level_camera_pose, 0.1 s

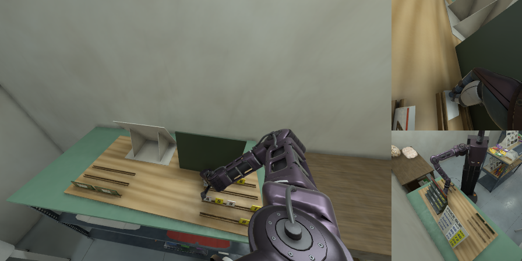R 56 655 376, 17 98 12, -54 0 84, 0, tips 10 35 104, 19 37 104, 5 42 105, -8 36 47, -18 35 43. Base. Camera 682, 0 62 78, 100 0 0
R514664344517598512446500584000t500500500i500500500m500500500r500500500l500500500 B500500500

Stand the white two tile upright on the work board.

R511664344517598511446500584000t503510497i500500499m500496498r500499501l501499501
